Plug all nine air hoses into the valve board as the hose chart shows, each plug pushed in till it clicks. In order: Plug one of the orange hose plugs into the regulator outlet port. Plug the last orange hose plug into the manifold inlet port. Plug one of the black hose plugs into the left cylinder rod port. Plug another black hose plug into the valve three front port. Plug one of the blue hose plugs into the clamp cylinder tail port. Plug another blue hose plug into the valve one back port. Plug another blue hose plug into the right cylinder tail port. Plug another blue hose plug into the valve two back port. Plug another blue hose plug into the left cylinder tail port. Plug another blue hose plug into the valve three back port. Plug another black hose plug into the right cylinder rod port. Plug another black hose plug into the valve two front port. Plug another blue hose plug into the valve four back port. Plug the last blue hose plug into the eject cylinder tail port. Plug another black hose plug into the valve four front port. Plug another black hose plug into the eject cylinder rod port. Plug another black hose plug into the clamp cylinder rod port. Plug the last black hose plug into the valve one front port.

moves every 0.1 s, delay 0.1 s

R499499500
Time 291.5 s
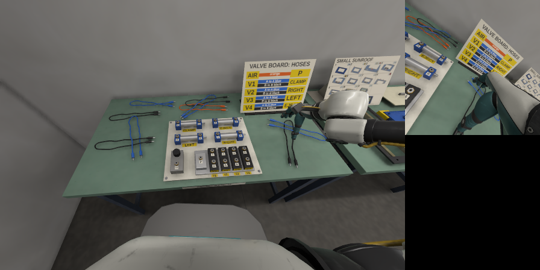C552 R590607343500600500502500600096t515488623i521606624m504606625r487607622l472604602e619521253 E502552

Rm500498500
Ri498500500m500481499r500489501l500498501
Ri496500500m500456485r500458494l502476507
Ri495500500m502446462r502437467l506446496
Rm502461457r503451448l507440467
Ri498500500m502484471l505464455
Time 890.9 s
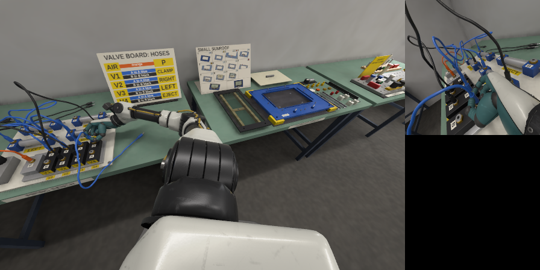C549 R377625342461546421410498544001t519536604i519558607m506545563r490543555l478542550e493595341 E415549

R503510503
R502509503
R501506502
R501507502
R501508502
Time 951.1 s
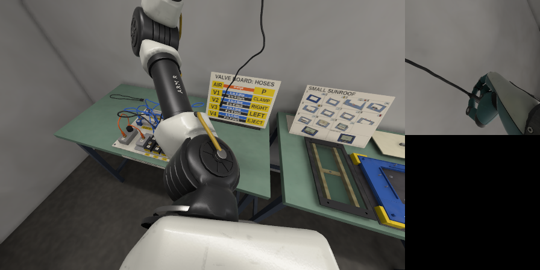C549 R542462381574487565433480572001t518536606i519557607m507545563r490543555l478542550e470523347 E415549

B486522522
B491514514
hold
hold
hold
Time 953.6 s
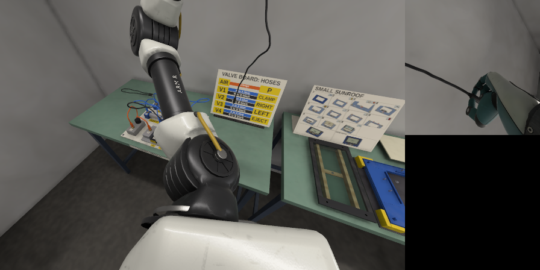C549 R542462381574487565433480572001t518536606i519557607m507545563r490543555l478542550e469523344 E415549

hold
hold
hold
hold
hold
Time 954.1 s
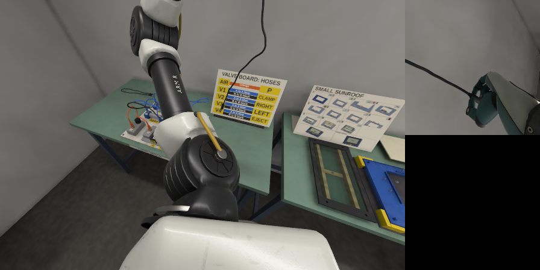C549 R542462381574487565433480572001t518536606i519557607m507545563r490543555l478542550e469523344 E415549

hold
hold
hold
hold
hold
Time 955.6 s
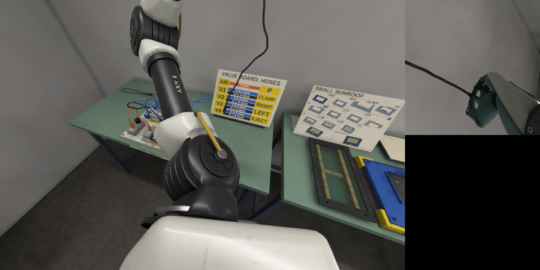C549 R542462381574487565433480572001t518535606i519557607m507545563r490543555l478542550e469523344 E415549

hold
hold
hold
hold
hold
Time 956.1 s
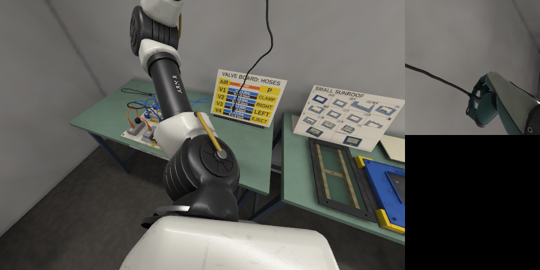C549 R542462381574487565433480572001t518535606i519557607m507545563r490543555l478542550e469523344 E415549

hold
hold
hold
hold
hold
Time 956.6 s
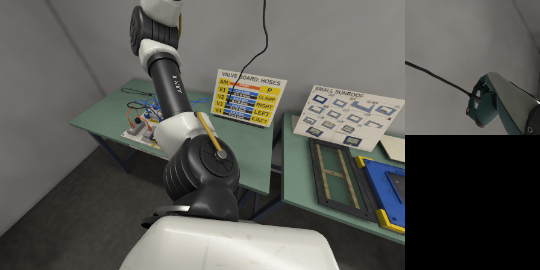C549 R542462381574487565433480572001t518535606i519557607m507545563r490543555l478542550e469523344 E415549

hold
hold
hold
hold
hold
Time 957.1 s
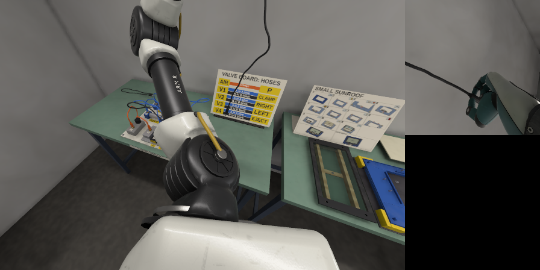C549 R542462381574487565433480572001t518535606i519557607m507545563r490543555l478542550e469523344 E415549

hold
hold
hold
hold
hold
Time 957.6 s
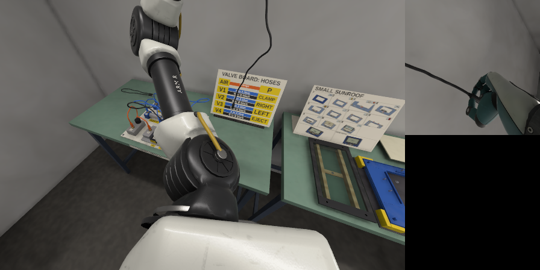C549 R542462381574487565433480572001t518535606i519557607m507545563r490543555l478542550e469523344 E415549

hold
hold
hold
hold
hold
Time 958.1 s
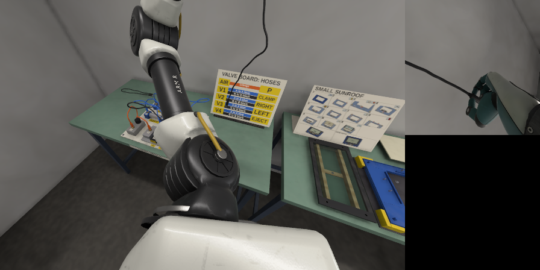C549 R542462381574487565433480572001t518535606i519557607m507545563r490543555l478542550e469523344 E415549

hold
hold
hold
hold
hold
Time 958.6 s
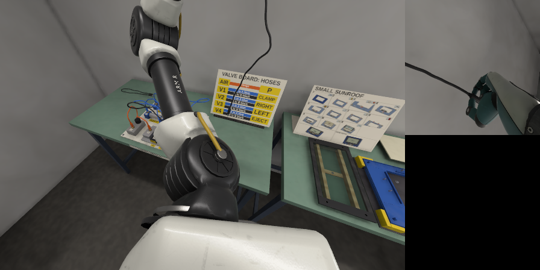C549 R542462381574487565433480572001t518535606i519557607m507545563r490543555l478542550e469523344 E415549

hold
hold
hold
hold
hold
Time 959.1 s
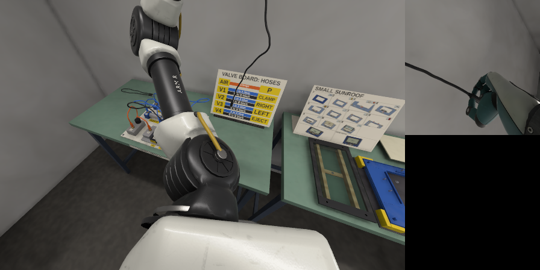C549 R542462381574487565433480572001t518535606i519557607m507545563r490543555l478542550e469523344 E415549

hold
hold
hold
hold
hold
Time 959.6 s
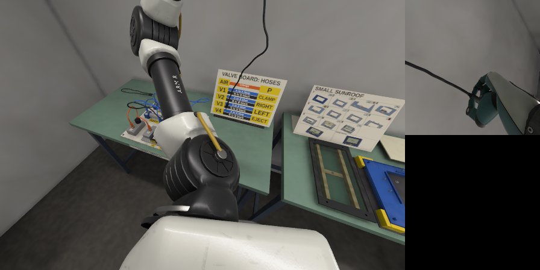C549 R542462381574487565433480572001t518535606i519557607m507545563r490543555l478542550e469523344 E415549

hold
R491494499500497501500
R482490501500494501500
R473486501500492501500
R466483501501490502500
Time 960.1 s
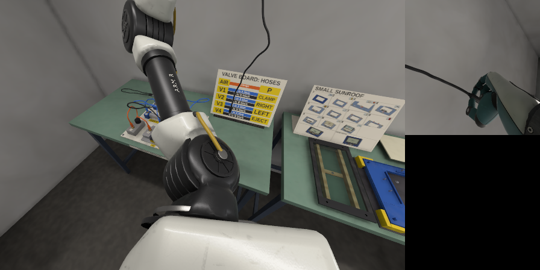C549 R537460382571488570430479568001t518535606i519557607m507545563r490543555l478542550e467520342 E415549

R459479500501488502500
R455477498501486502500
R452474494501485502500
R451472490502485501500
R452472487502486500500
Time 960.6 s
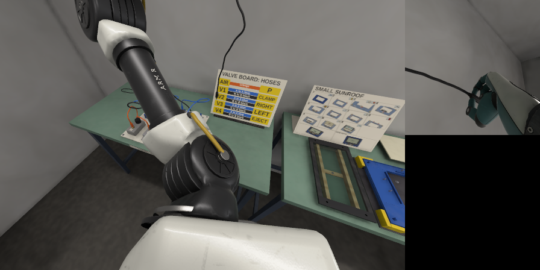C549 R514449382552489585416475549001t518536606i519557607m507545563r490543555l478542550e456511330 E415549

R453473484502486500500
R453473482502486500500
R453474480503486500500
R454475478503487500500
R454476477503487500500
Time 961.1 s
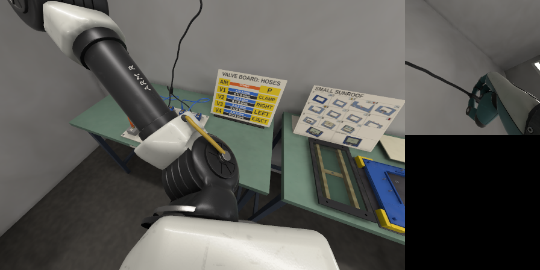C549 R488436374529485595407473525001t518536606i519557607m507545563r490543555l478542550e447502315 E415549

R454479476502487499500
R453481476502487499500
R452483477502487499500
R451486478502487499500
R449489478501486498500
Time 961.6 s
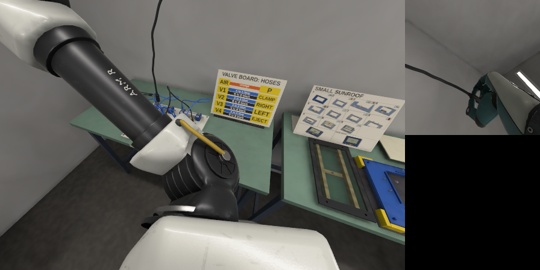C549 R462426362506482598403474501001t518536606i519557607m507545563r490543555l478542550e441499303 E415549

R450492478500487498500
R449495478500487498500
R450497479500487498500
R448500480499487498500
R450503480498488498500
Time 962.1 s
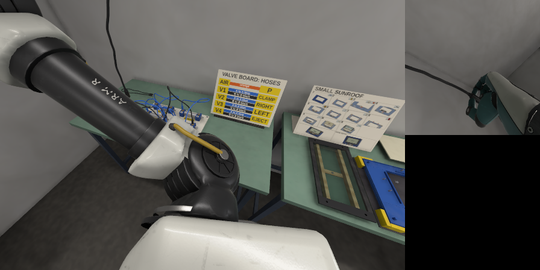C549 R434423351482482597405478478001t518536606i519557607m507545563r490543555l478542550e436502295 E415549

R452506481497488498500
R456507481497488498500
R462507483498490498500
R469506486498492498500
R477505489498494498500
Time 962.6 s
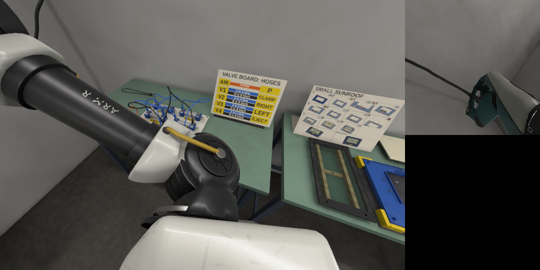C549 R409428342462488592410480460001t518536606i519557607m507545563r490543555l478542550e431507291 E415549

R485504491498495499500
R493501494
R499499497
hold
hold
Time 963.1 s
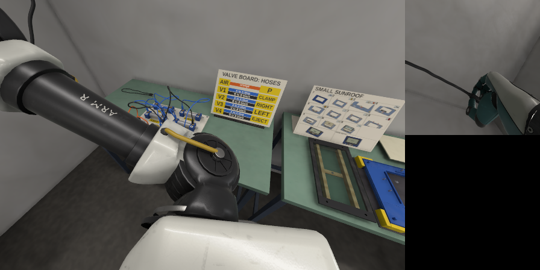C549 R402430340457491590412480456001t518536606i519557607m507545563r490543555l478542550e430509290 E415549

hold
hold
R502498498
R504499497
R505499497
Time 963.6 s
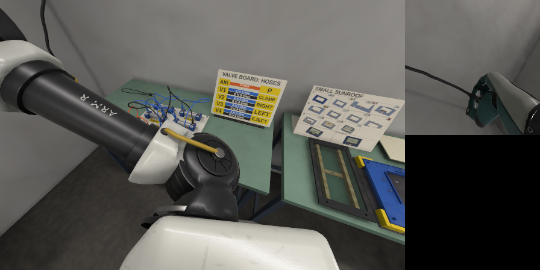C549 R402430340457491590412480456001t518536606i519557607m507545563r490543555l478542550e429509290 E415549

hold
hold
hold
hold
B501501498
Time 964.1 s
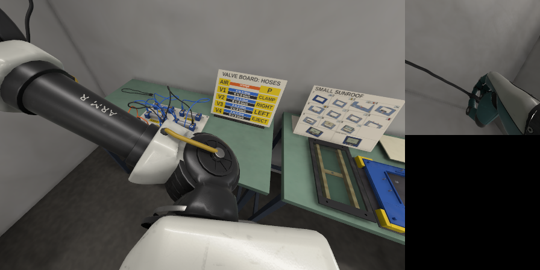C549 R403430339457491590412480456001t518536606i519557607m507545563r490543555l478542550e429509290 E415549

B503502493
B505504488
B507506482
B510508476
B512510471
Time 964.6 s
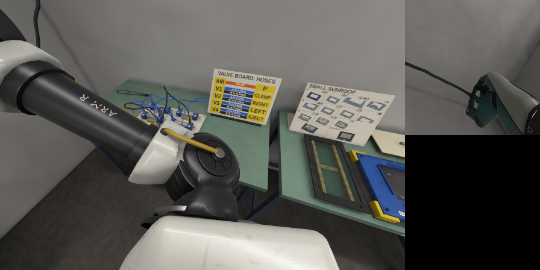C549 R403430339457491590412480456001t518536606i519557607m507545563r490543555l478542550e429509289 E415549

B514512466
B517513461
B519514455
B520516451
B522518447
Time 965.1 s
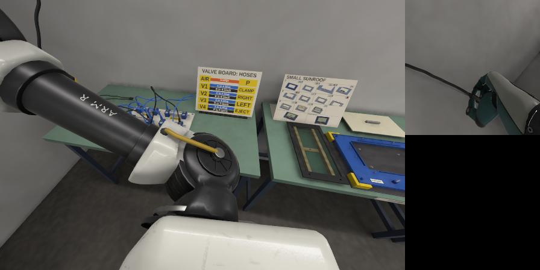C549 R403430339457491590412480456001t518536606i519557607m507545563r490543555l478542550e429509290 E415549

B525519441
B527520438
B528521435
B529522431
R500499500 B531523426
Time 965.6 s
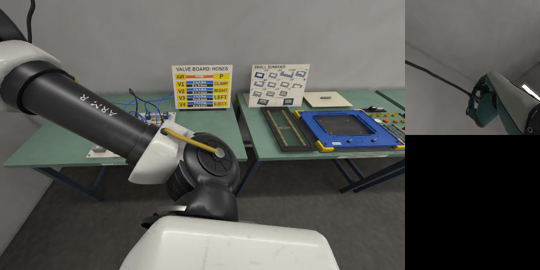C549 R403430339457491590412480456001t518536606i519557607m507545563r490543555l478542550e429509289 E415549

B532523425
B534524422
B535525420
B535526420
B535526418
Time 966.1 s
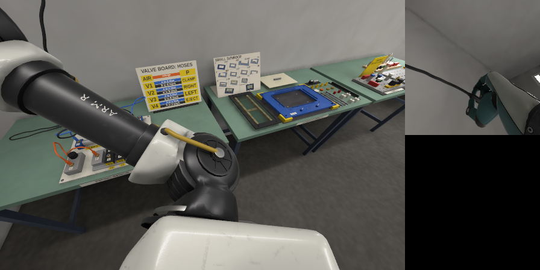C549 R403430340457491590412480456001t518536606i519557607m507545563r490543555l478542550e429509290 E415549

B536526415
B536526416
B536526417
B537526415
B536526416
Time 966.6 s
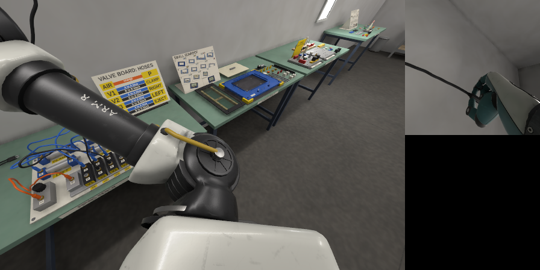C549 R403430340457491590412480456001t518536606i519557607m507545563r490543555l478542550e429509290 E415549

B536526417
B536526418
B535525419
B534525420
B533524423
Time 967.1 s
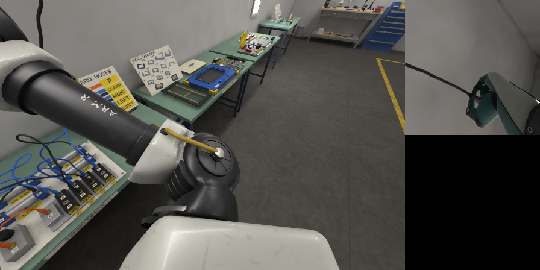C549 R403430340457491590412480456001t518536606i519557607m507545563r490543555l478542550e429509290 E415549

B532523426
B530522430
B528521433
B526520437
B525519441
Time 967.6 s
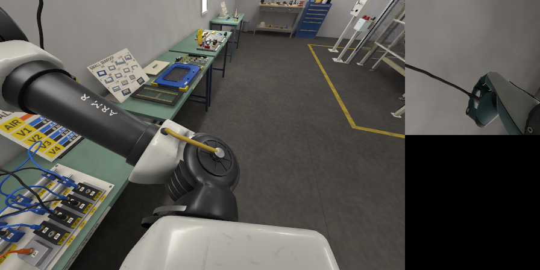C549 R403430340457491590412480456001t518536606i519557607m507545563r490543555l478542550e430509290 E415549

B523518445
B522517449
B520515453
B517513459
B515512464
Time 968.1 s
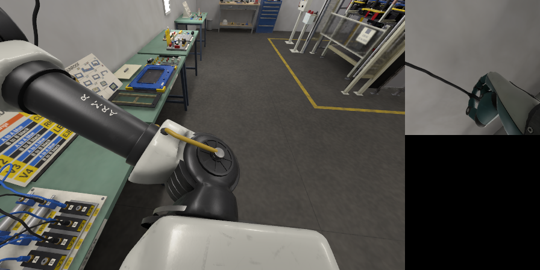C549 R403430340457491590412480456001t518536606i519557607m507545563r490543555l478542550e430509290 E415549

B513510470
B510508475
B508507480
B506505485
B504503491
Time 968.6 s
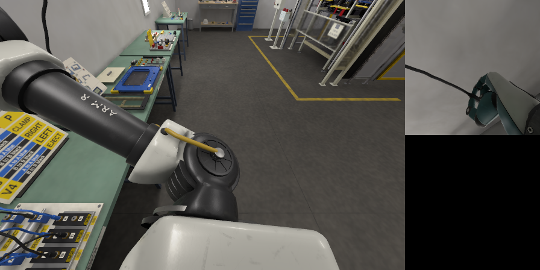C549 R403430340457491590412480456001t518536606i519557607m507545563r490543555l478542550e430509290 E415549

hold
hold
hold
hold
hold
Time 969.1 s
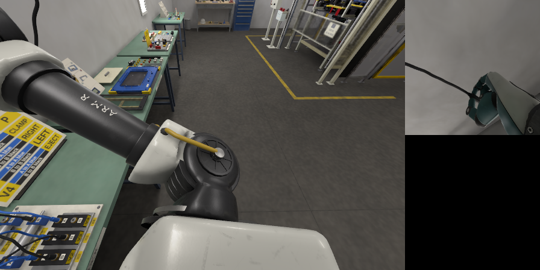C549 R403430340457491590412480456001t518536606i519557607m507545563r490543555l478542550e429509290 E415549

hold
hold
hold
R502498499
R499501500500501500500
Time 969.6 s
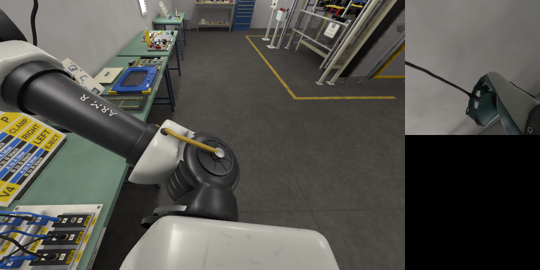C549 R403430340457491590412480456001t518536606i519557607m507545563r490543555l478542550e429509290 E415549

R493505501499502500500
R486511503498503500500
R480515505498504500500
R475521507498505500500
R471526509497507500500
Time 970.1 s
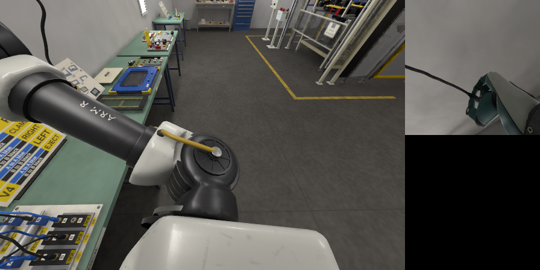C549 R396436342462494592410479461001t518536606i519557607m507545563r490543555l478542550e427514290 E415549

R470530510497508500500
R469532510498507500500
R470533510499507500500
R471535510499507499500
R471535511499506499500
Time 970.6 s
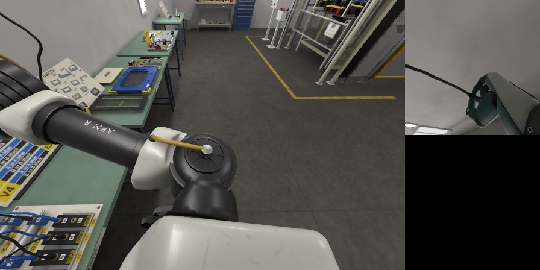C549 R380454349474498597406478474001t518536606i519557607m507545563r490543555l478542550e421530291 E415549

R471536511499506500500
R472537512499505500500
R473537512500505500500
R476537512500504500500
R477539512499504500500
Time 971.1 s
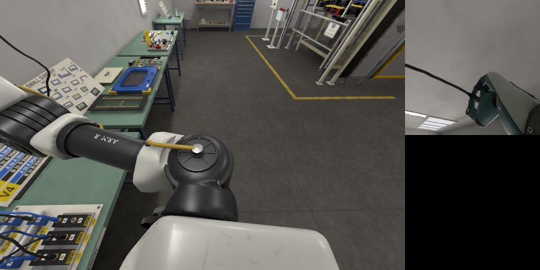C549 R364475356484500599404479484001t518536606i519557607m507545563r490543555l478542550e419547293 E415549

R479539511499504501500
R481541510499504501500
R484544507500504502500
R488546504500504504500
R493546499501505505500
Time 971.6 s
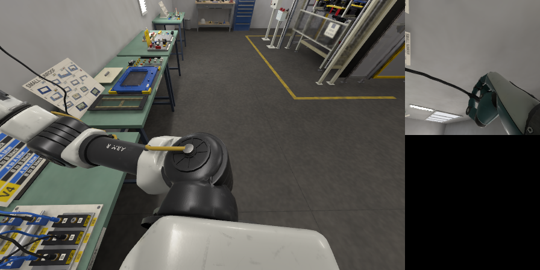C549 R353499362491501600403476492001t518536606i519557607m507545563r490543555l478542550e421563295 E415549

R497547494501505506500
R500548489500505506500
R502546487499504506500
R504545485497505506500
R506544485493506505500
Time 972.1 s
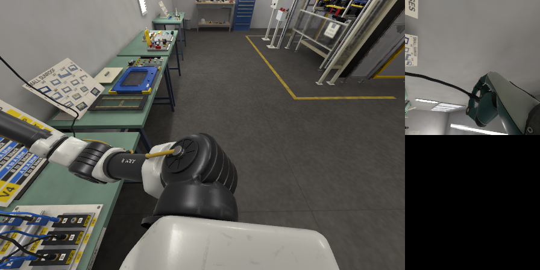C549 R352525358499501600406466500001t518536606i519557607m507545563r490543555l478542550e427584294 E415549

R507544485490507505500
R508543485487508505500
R509543485485509505500
R511543485485509505500
R513542486487510505500
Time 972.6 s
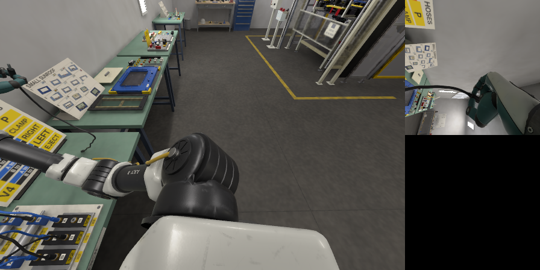C549 R357551351512524596411460521001t518535606i519557607m507545563r490543555l478542550e432596287 E415549

R515542487487511506500
R516541487488510507500
R517541488488510508500
R516541488487510510500
R516542488487510511500
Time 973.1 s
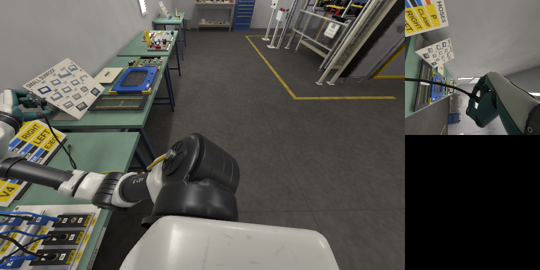C549 R365575344524548585423457546001t518535606i519557607m507545563r490543555l478542550e437604281 E415549

R516542488486509511500
R515543488484509513500
R513540488482508515500
R511538488481507516500
R509534489481507516500
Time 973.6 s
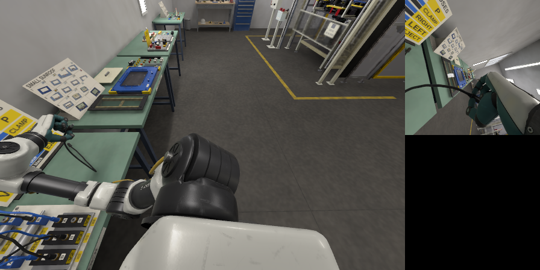C549 R372600338520575563442457570001t518536606i519557607m507545563r490543555l478542550e444612278 E415549

R505529490482505516500
R503522491484504515500
R501517491486503513500
R500511493489502510500
R501507494492501508500
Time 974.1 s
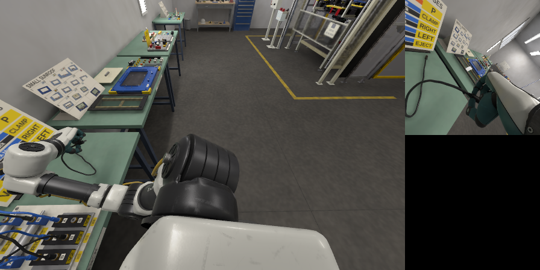C549 R373615332501593536459468585001t518536606i519557607m507545563r490543555l478542550e450617278 E415549

R501504495495501505500
R501501497497501502500
hold
hold
hold
hold
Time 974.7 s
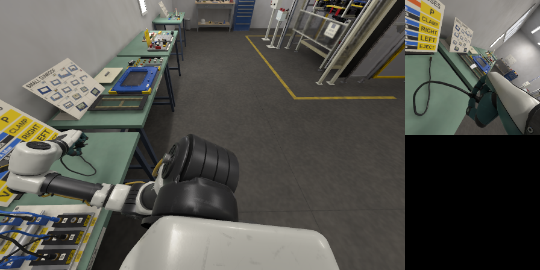C549 R373617331496596529462471588001t518536606i519557607m507545563r490543555l478542550e451618278 E415549

hold
R500498500
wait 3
R505498497497500502500
R510499495493500504500
R515501493489500506500
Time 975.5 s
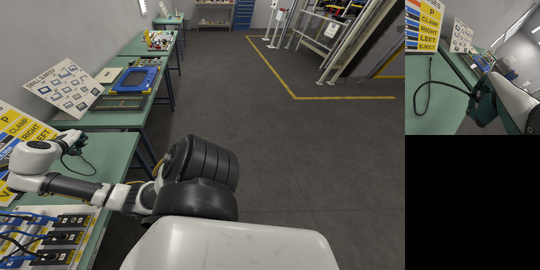C549 R373617331495596528462472588001t518536606i519557607m507545563r490543555l478542550e452618279 E415549

R518501490486499507500
R524503484482497507500
R529504478480495508500
R533505472479493507500
R536507467480491506500
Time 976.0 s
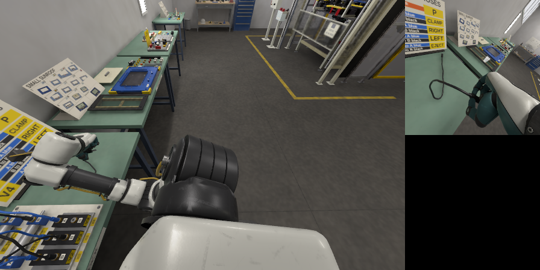C549 R383619323482598499461493592001t518536606i519557607m507545563r490543555l478542550e462623284 E415549

R537507463480489506500
R535506461481488505500
R530510459481488504500
R524515457479488503500
R517519457478488502500
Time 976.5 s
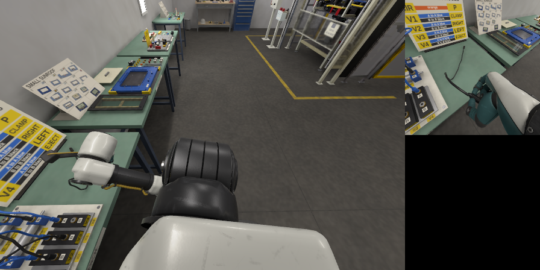C549 R401624303476589462443519580001t518536606i519557607m507545563r490543555l478542550e487629293 E415549

R511520457477489503500
R501512461477490508500
R493503465478491512500
R488500470480493515500
R482501475481494517500
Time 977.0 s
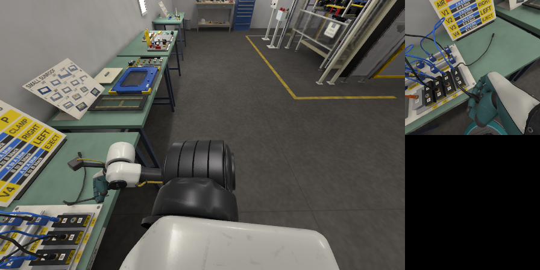C549 R405630280479564426426539555001t518535606i519557607m507545563r490543555l478542550e506627302 E415549

R472503482482497520500
R463504490485500522500
R455503497491503524500
R450503501496506525500
R453508499500507522500
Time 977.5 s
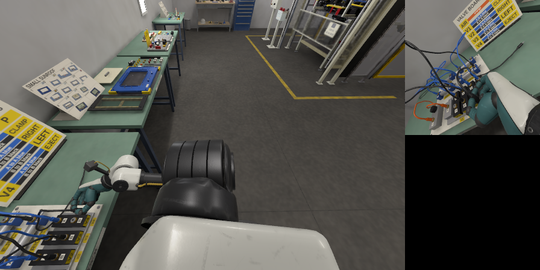C549 R389630272467531411412523541001t518535606i519557607m507545563r490543555l478542550e506629297 E415549

R460514496502507518500
R472521493502505511500
R486526491
R495524491
R499517492
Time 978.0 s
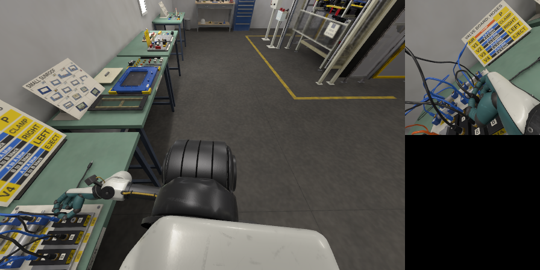C549 R372639270453521414412499548001t518535606i519557607m507545563r490543555l478542550e496632285 E415549

R500508495500500499500
hold
hold
hold
hold
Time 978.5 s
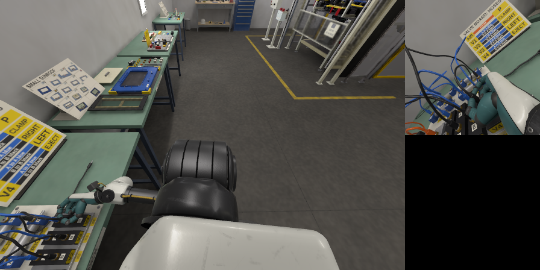C549 R372644268453521414412500548001t518535606i519557607m507545563r490543555l478542550e495632282 E415549

hold
R499499499
hold
R499499499
hold
hold
